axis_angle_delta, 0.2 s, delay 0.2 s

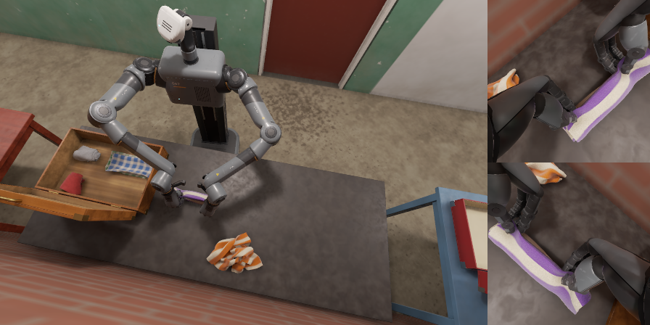R 571 -35 813, -43 12 -89, 90 5 -43, 4, tips 16 35 123, 24 55 124, 6 56 124, -13 52 119. L 594 109 816, -42 -6 -91, -86 35 37, 2, tips 17 -34 124, 24 -52 125, 6 -54 124, -12 -46 119. Base. Camera 846 288 1999, -39 -1 -92, -9 100 3

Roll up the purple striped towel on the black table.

right position: 1.8 -0.3 -1.3; rotation: 0.12 0.99 0.03 11.4; gripper: 0.0; thumb: 0.7 4.0 -2.2; index: -0.2 -2.2 -1.1; middle: 0.0 -1.4 -0.6; ring: 0.0 -0.1 0.0
left position: 2.0 -0.2 -1.3; rotation: 0.17 0.99 0.00 13.3; gripper: 0.0; thumb: 0.6 -4.4 -2.4; index: -0.2 2.7 -1.4; middle: 0.0 1.2 -0.6; ring: 0.0 0.1 -0.1
base: 0.0 0.0 0.0
